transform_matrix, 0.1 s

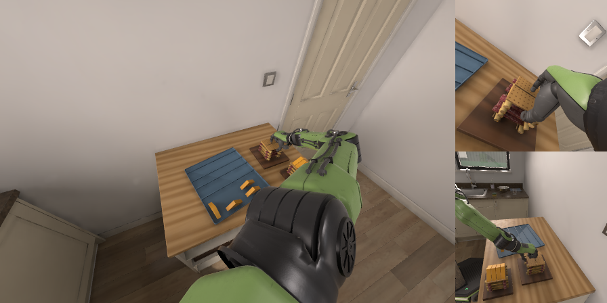R 283 -762 115, 19 -12 -97, 85 -47 23, 35, tips 15 13 124, 15 81 126, 6 44 74, -10 40 66. Base. Head -52 46. Camera 99 -64 750, 43 -55 -72, -79 -61 0
matrix: 0.489 0.851 0.192 0.283 0.872 -0.474 -0.122 -0.762 -0.012 0.227 -0.974 0.115; gripper: 0.035; thumb: 0.015 0.013 0.124; index: 0.015 0.081 0.126; middle: 0.006 0.044 0.074; ring: -0.010 0.040 0.066
base: 0.000 0.000 0.000
head: -0.909 0.805

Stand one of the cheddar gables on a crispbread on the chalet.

matrix: 0.457 0.864 0.214 0.292 0.888 -0.459 -0.042 -0.756 0.062 0.209 -0.976 0.134; gripper: 0.023; thumb: 0.016 0.023 0.123; index: 0.016 0.071 0.125; middle: 0.006 0.044 0.073; ring: -0.010 0.040 0.065
